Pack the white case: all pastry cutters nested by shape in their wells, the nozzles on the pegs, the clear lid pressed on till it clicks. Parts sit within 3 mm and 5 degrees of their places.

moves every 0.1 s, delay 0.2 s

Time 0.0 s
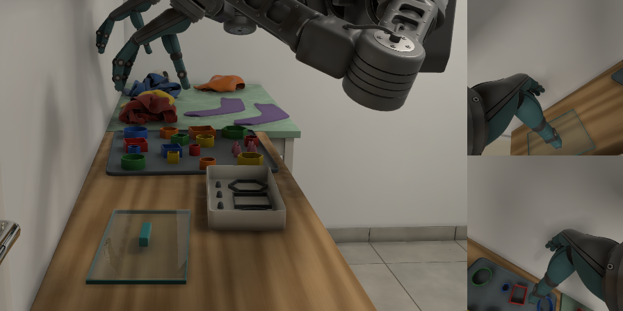C516 R431545643501600500400501491096t515488623i521606624m504606625r487607622e504526717 L463546530500600500600500510096t515512623i521394624m504394625r487393622e555532480

hold
R504503504 L502503500
R511508509 L504509500
R521515517 L509517500
R530521524 L512525499
R534525528 L514529499
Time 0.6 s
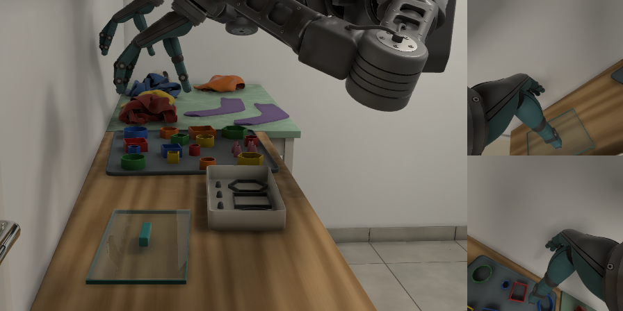C516 R434547645500600500400500491096t515488623i521606624m504606625r487607622e505526719 L464548530500600500600500510096t515512623i521394624m504394625r487393622e556532479

R536526529 L515530499
R535526529 L515529499
R535526529 L514529499
R535526529 L514529500
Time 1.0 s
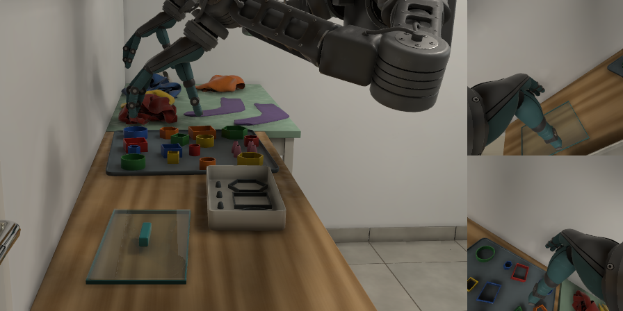C516 R447557657500600500400500491096t515488623i521606624m504606625r487607622e517529733 L470560530500600500600500510096t515512623i521394624m504394625r487393622e563531477

R536525529 L514530500
R536525530499500500500 L515530499
R535526529 L514529499
R531523526 L512525499500501499500
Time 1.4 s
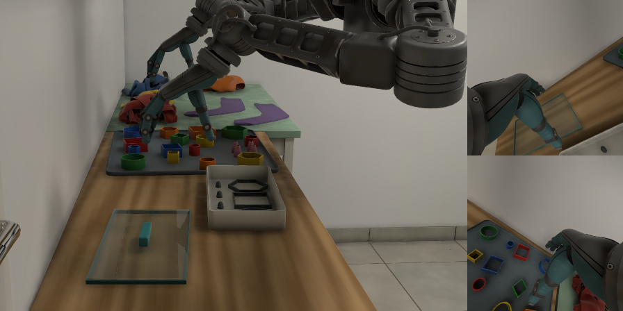C516 R463568670500600500400500491096t515488623i521606624m504606625r487607622e539523749 L476574530500600500600500510096t515512623i521394624m504394625r487393622e572529474

R524517520 L509520500
R514510512 L505512499
hold
R501501500
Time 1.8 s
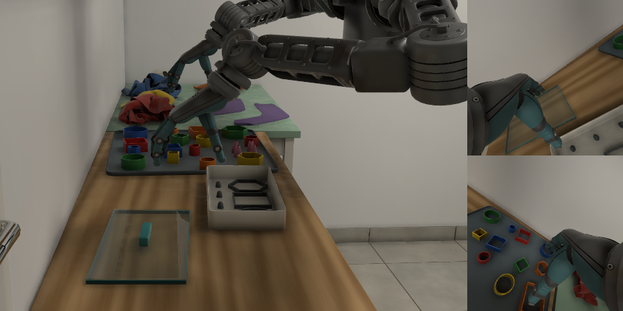C516 R473576679499600500400499491096t515488623i521606624m504606625r487607622e552515755 L480582530500600500600500509096t515512623i521394624m504394625r487393622e575528474

hold
hold
B500497500
B500490500
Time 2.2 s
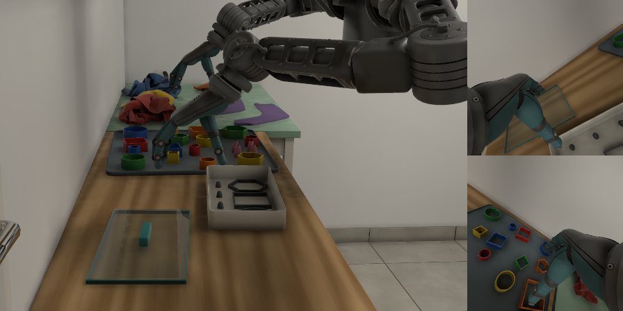C516 R473576679500600500400500491096t515488623i521606624m504606625r487607622e553514755 L480582529500600500600500509096t515512623i521394624m504394625r487393622e575528474

B500480500
B500470501
B501460501
B501451501
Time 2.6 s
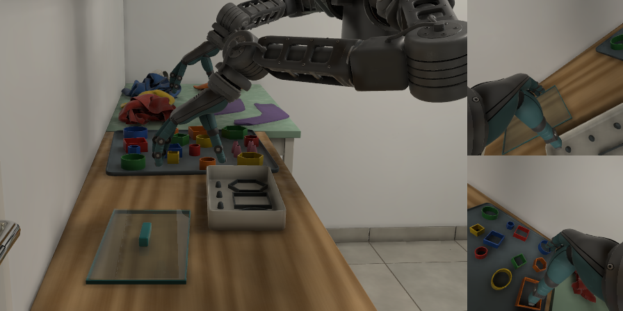C516 R473576684500600500400500491096t515488623i521606624m504606625r487607622e552515758 L480582534500600500600500509096t515512623i521394624m504394625r487393622e575528477

B500443501
B500437502
R501500502 B501432502
B501429502
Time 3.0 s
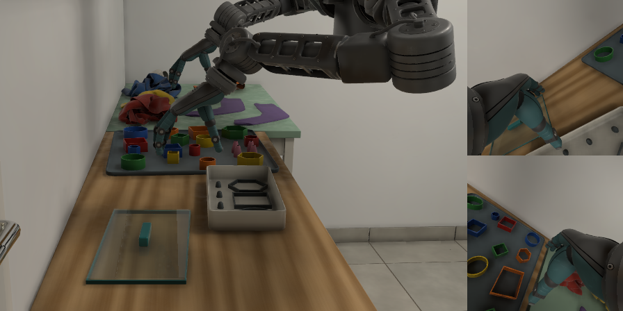C516 R470576707500600500400500490096t515488623i521606624m504606625r487607622e549515783 L478582558500600500600500510096t515512623i521394624m504394625r487393622e573528502

B500427501
B500427501
B500428501
B500431502
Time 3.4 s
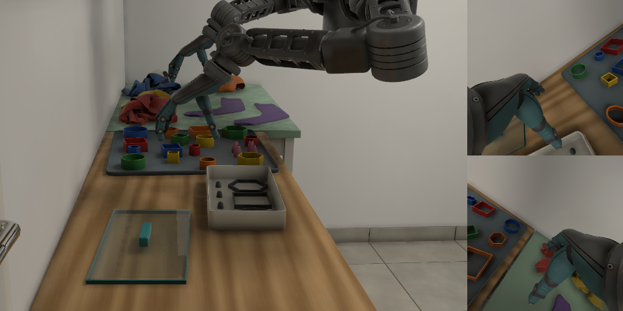C516 R467576733500600500401500490096t515488623i521606624m504606625r487607622e546514805 L475582583500600500600500510096t515512623i521394624m504394625r487393622e571528524

B500435502
B500440502
B500447501
B500455501
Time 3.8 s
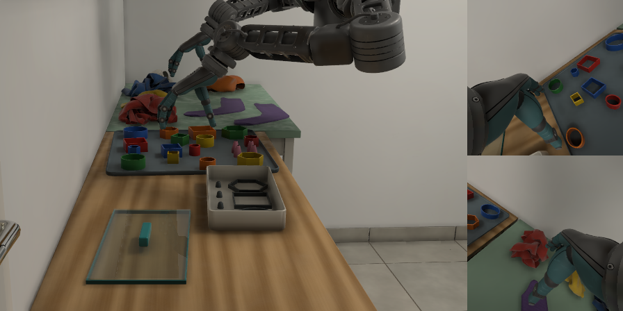C516 R464576760500600500401500489096t515488623i521606624m504606625r487607622e543514833 L473582610500600500599500510096t515512623i521394624m504394625r487393622e569528552

B500464500
B500474500
B500484500
hold
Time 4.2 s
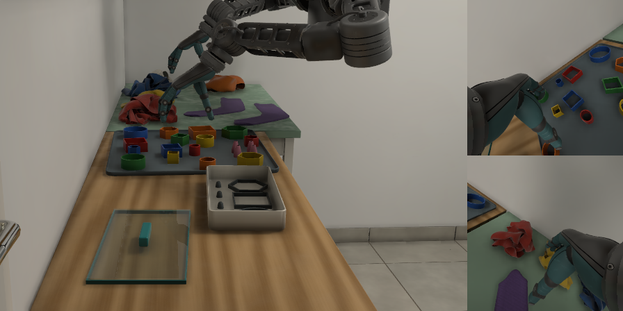C516 R462576779500600500401500489096t515488623i521606624m504606625r487607622e540514855 L471582629500600500599500511096t515512623i521394624m504394625r487393622e567528574

hold
hold
hold
hold
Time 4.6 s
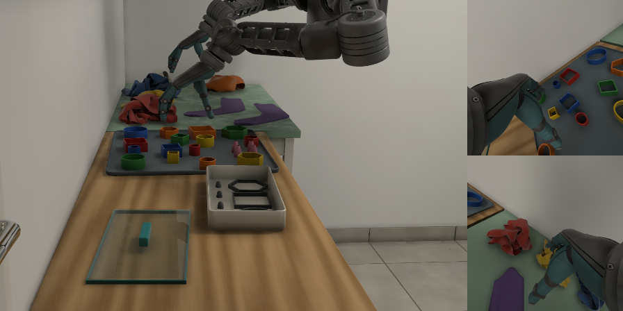C516 R462576779500600500401500489096t515488623i521606624m504606625r487607622e540514856 L471582630500600500599500511096t515512623i521394624m504394625r487393622e567528575

hold
hold
hold
R500498500 L500498500
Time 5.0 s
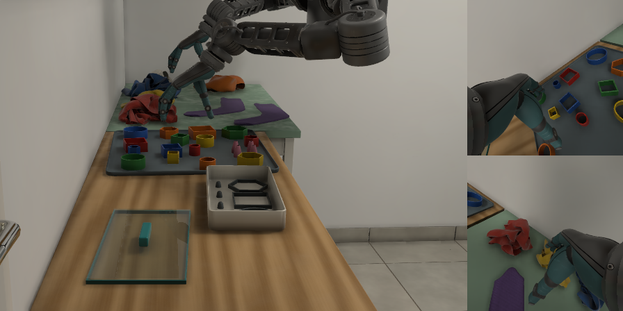C516 R462576780500600500401500489096t515488623i521606624m504606625r487607622e540514856 L471582630500600500599500511096t515512623i521394624m504394625r487393622e567528575

R500494500e500494500 L500494500e500494500
R500488500e500487500 L500488500e500487500
R500482500e500481500 L500482500e500481500
R500477500e500479500 L500477500e500479500
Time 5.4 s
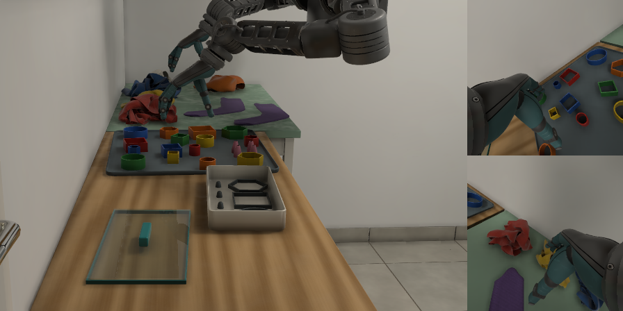C516 R462573780500600500401500489096t515488623i521606624m504606625r487607622e540512856 L471580630500600500599500511096t515512623i521394624m504394625r487393622e567526575

R500472500e501477500 L500472500e500477500
R499473500e500476500 L500473500e500476500
R500475500e500476500 L499475500e500475500
R500477500e500476500 L500477500e500476500
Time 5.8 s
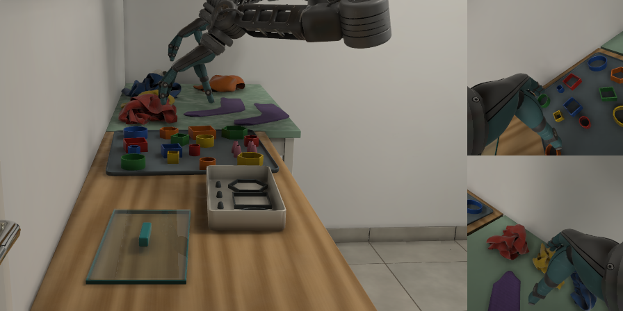C516 R462563780500600500401500489096t515488623i521606624m504606625r487607622e540503856 L471569630500600500599500511096t515512623i521394624m504394625r487393622e567516575

R500476500e500476500 L500475500e500476500
R499475500e500476500 L500476500e500476500
R500476500e500476500 L500476500e500476500
R500477500e500476500 L500477500e500476500
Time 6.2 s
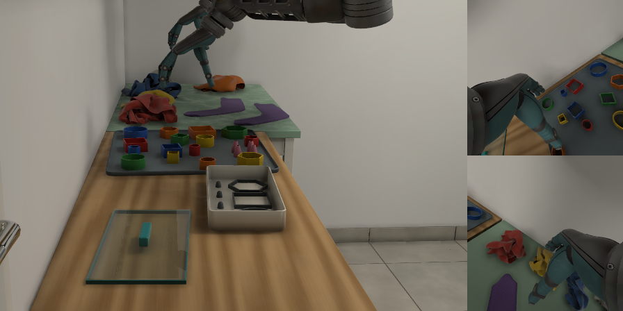C516 R462554780500600500401500489096t515488623i521606624m504606625r487607622e540495856 L471560630500600500599500511096t515512623i521394624m504394625r487393622e567509575

R500476500e500475500 L500476500e500476500
R500476500e500476500 L500477500e500476500
R500478500e500477500 L500478500e500477500
R500478500e500477500 L500478500e500477500
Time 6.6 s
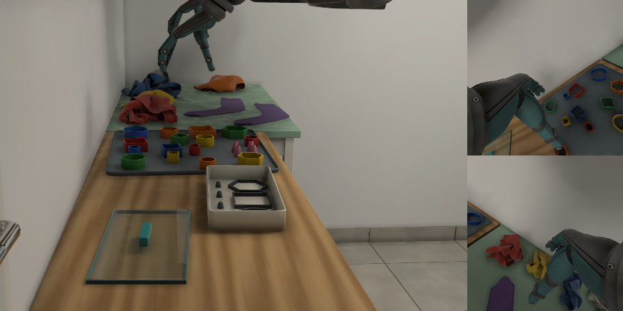C516 R462543780500600500401500489096t515488623i521606624m504606625r487607622e540483856 L471550630500600500599500511096t515512623i521394624m504394625r487393622e567497575

R500477500e500476500 L500476500e500476500
R500476500e500476500 L500475500e500476500
R500477500e500477500 L500476500e500477500
R500479500e500478500 L500480500e500478500
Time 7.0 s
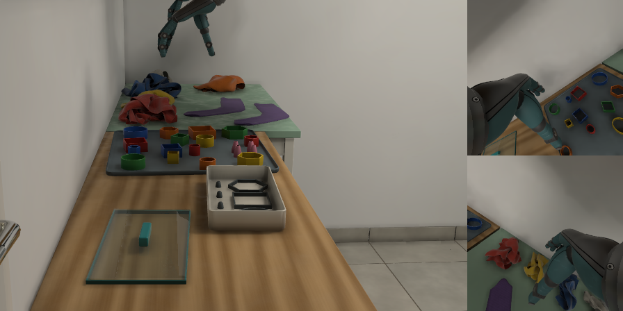C516 R462535780500600500401500489096t515488623i521606624m504606625r487607622e540476856 L471541630500600500599500511096t515512623i521394624m504394625r487393622e567490575

R500484500e500480500 L500485500e500480500
R500490500e500486500 L500491500e500487500
L500496500
hold
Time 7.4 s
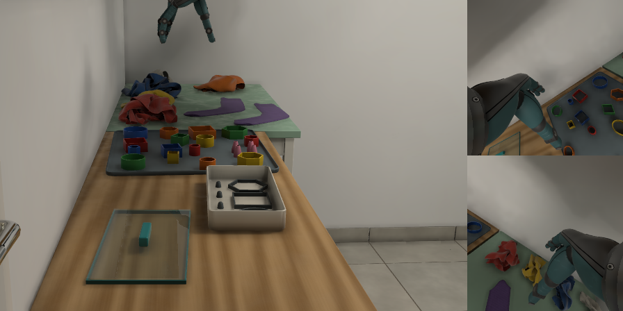C516 R462528780500600500401500489096t515488623i521606624m504606625r487607622e540467856 L471534630500600500599500511096t515512623i521394624m504394625r487393622e567481575

hold
hold
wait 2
Li499500500m500510500r500504501
Li497500500m500534493r500524499
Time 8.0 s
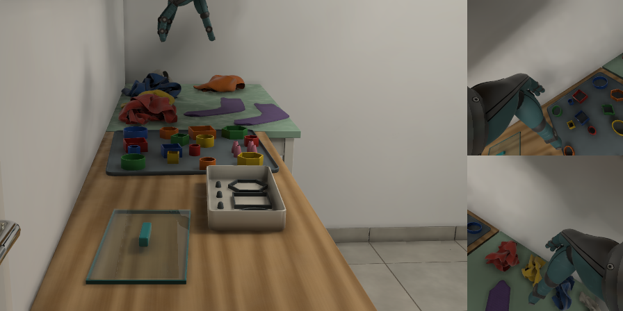C516 R462527780500600500401500489096t515488623i521606624m504606625r487607622e540466856 L471533630500600500599500511096t515512623i521394624m504394625r487393622e567479575

Li495500500m501555471r501558481
Li495500500m502549457r502560455
Lm502528461r503539449
Lm501508479
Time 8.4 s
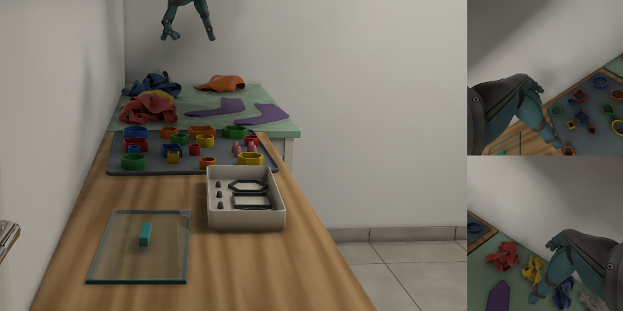C516 R462527780500600500401500489096t515488623i521606624m504606625r487607622e540466856 L471533630500600500599500511079t515512623i517395624m505440608r487437614e567479575

Lm500502492r501500485
Lm500500495r500500495
Lr500499497
hold
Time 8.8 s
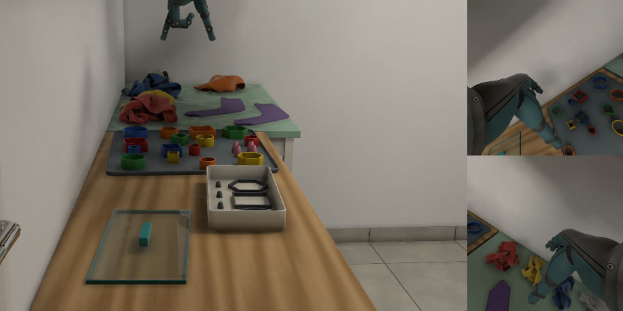C516 R462527780500600500401500489096t515488623i521606624m504606625r487607622e540466856 L471533630500600500599500511072t515512623i515395624m506456578r490460568e567479575

Lr500500499
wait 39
L498514499500499500500t500489502i500517502
L496528498
L496537498500498500500t500487501i500515501
